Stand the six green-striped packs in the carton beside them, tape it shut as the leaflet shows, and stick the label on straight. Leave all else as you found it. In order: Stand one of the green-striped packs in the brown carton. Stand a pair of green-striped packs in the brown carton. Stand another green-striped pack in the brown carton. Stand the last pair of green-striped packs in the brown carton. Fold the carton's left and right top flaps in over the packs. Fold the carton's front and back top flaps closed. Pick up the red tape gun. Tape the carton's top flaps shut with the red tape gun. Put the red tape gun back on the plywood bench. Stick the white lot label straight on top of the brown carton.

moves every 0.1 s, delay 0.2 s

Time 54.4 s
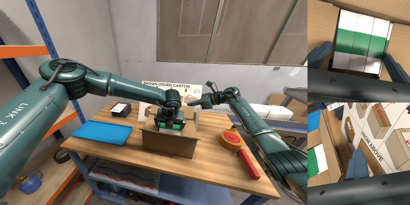C529 R551580385425550544551500586000e593574288 L520594349508593537598500479110e445520315 E508530

R494495476
R494499474
R494505475
R495510476
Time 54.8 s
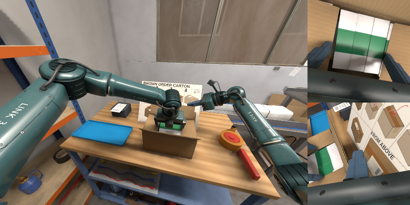C529 R549575375426550545552499586000e598579283 L520594349508593537598500478110e445520315 E508530

R495512477499497499500
R494512478498495497500
R495514480497493496500
R496516481497493496500
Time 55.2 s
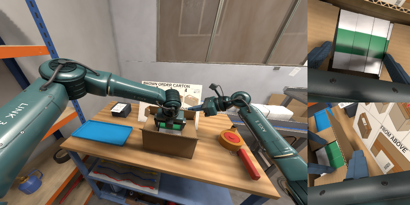C529 R547577365426551544551500586000e602583276 L520594349508593537598500478110e445520315 E508530

R496518483497493495500
R497521485497493495500
R497523490497493495500 L499502501
R498524493496493495500
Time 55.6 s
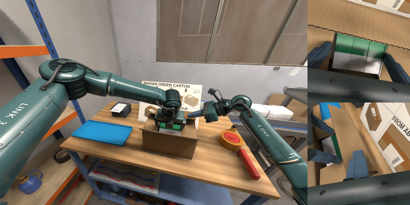C529 R545582358425556536543499590000e604585273 L520594349508593537598500478110e445520315 E508530

R499518497
hold
R501510500
hold
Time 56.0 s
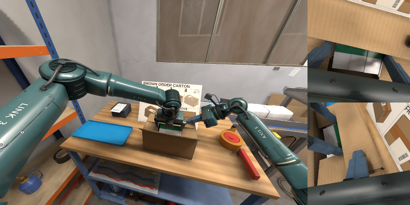C529 R545588355426560529536499593000e604585273 L520594349508593537598500478110e445520315 E508530

L499499501
R500510501 L501482498
L502464495
L501454488501500499500e495472489
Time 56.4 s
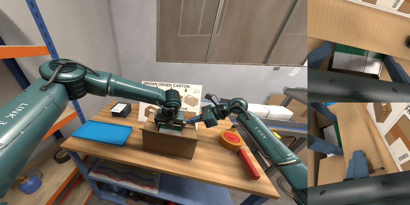C529 R545588355425560529536499593000e604585273 L520594349508593537598500478110e445520315 E508530

L498458479502500500500e492472488
L495464471503500500500e489474487
L493472465502500499500e488477487
L491485460502500499500
